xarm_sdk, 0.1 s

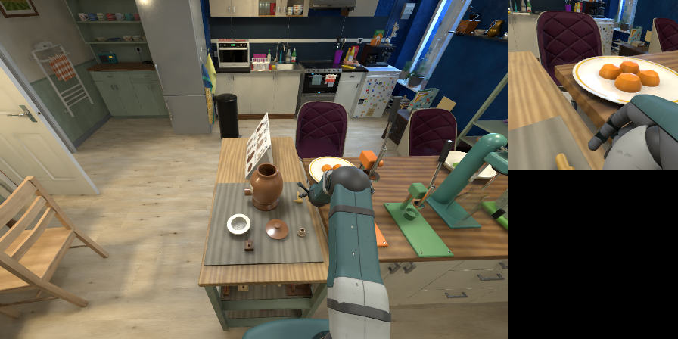R 754 -98 930, 44 39 -81, 66 -75 -1, 25, tips 15 19 124, 15 75 125, 6 43 74. Base. Camera 25 172 1724, 76 0 -65, 0 -100 0
arm.set_servo_cartesian([753.6, -97.7, 929.6, -179.6, -35.7, 40.9])
arm.set_gripper_position(218)
arm.move_thumb(14.7, 19.3, 124.1)
arm.move_index(14.9, 74.6, 124.8)
arm.move_middle(6.2, 43.3, 74.5)
base.move(0.0, 0.0, 0.0)

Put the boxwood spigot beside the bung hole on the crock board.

arm.set_servo_cartesian([754.8, -101.7, 928.6, -180.0, -36.0, 40.7])
arm.set_gripper_position(217)
arm.move_thumb(14.5, 19.3, 124.2)
arm.move_index(14.8, 74.7, 124.8)
arm.move_middle(6.2, 43.3, 74.6)
